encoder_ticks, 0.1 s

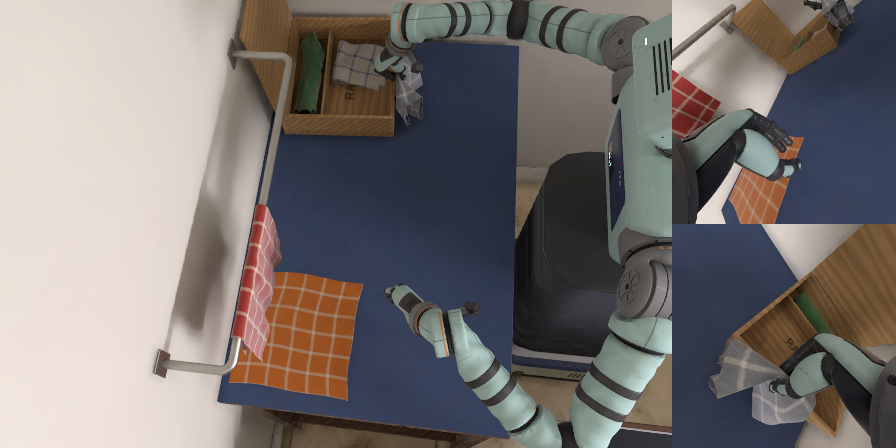R joints 47 47 -16 96 95 -132 73, 528 -307 134, -36 -9 -93, 93 1 -36, 1, tips 10 28 105, 14 41 105, 3 41 105. L joints 23 56 -12 121 84 -76 22, 470 231 122, 11 -9 -99, -76 64 -14, 20, tips 13 -23 104, 17 -55 105, 4 -56 105. Torso joints 226. Base. Camera 453 565 1364, 13 -37 -92, -99 -12 -9
2582,2581,1865,3138,3127,545,2879,1,10,28,105,14,41,105,3,41,105,2313,2687,1914,3426,3004,1180,2304,20,13,-23,104,17,-55,105,4,-56,105,226,0,0,2048

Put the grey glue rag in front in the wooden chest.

2606,2551,1872,3068,3087,569,2827,0,15,48,99,16,30,100,4,36,103,2313,2687,1914,3426,3004,1180,2303,20,13,-22,104,17,-55,105,4,-55,105,227,0,0,2048
